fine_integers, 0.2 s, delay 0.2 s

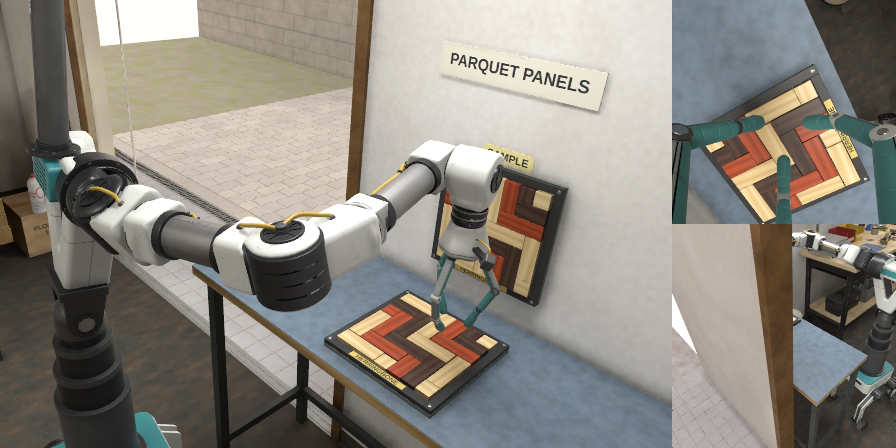R 539 -548 165, 0 1 -100, -65 76 0, 47, tips 0 -30 200, 26 15 199, -26 15 200. Base. Camera -162 -1114 797, 53 71 -46, 81 -58 5
53934,-54830,16538,-10851,29414,66,4729,0,-3028,19969,2590,1491,19927,-2612,1468,19993,0,0,0

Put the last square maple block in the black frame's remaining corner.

53960,-54782,18689,-10887,29481,-9,4718,0,-3009,19965,2592,1500,19922,-2576,1434,19986,3,-6,-1
